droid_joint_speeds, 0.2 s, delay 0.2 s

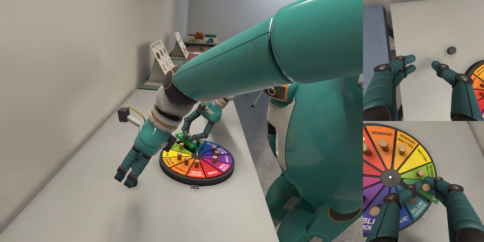R joints 71 43 -83 130 -150 84 -41, 396 -48 70, 56 15 -81, 72 -57 39, 5, tips 0 -11 146, 12 9 146, -12 13 147. L joints 98 80 -105 114 -108 45 -35, 508 282 141, 45 -9 -89, -18 -98 1, 32, tips 0 25 146, 12 -24 146, -12 -24 147. Torso joints 486. Base. Camera 377 701 460, 6 -91 -41, -99 -9 5

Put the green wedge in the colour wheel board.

[-0.06, 0.00, -0.03, -0.07, -0.01, -0.11, -0.04, 1.00, 0.000, 0.000, 0.000, 0.000, 0.000, 0.000, 0.000, 0.000, 0.000, 0.00, 0.00, 0.00, 0.00, 0.00, 0.00, 0.00, 0.75, 0.000, 0.000, 0.000, 0.000, 0.000, 0.000, 0.000, 0.000, 0.000, 0.000, 0.000, 0.000, 0.00]
